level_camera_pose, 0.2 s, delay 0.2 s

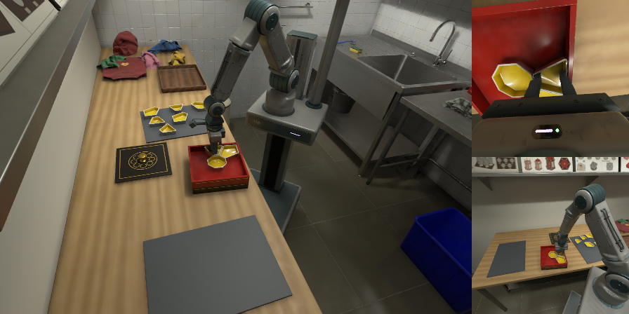R -50 738 912, 1 100 0, -21 0 98, 37. Base. Camera 802, 4 64 76, 100 -6 0
R488684478501600500479500598037 B500500500

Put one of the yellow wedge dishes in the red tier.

R488685478501600500479500598027
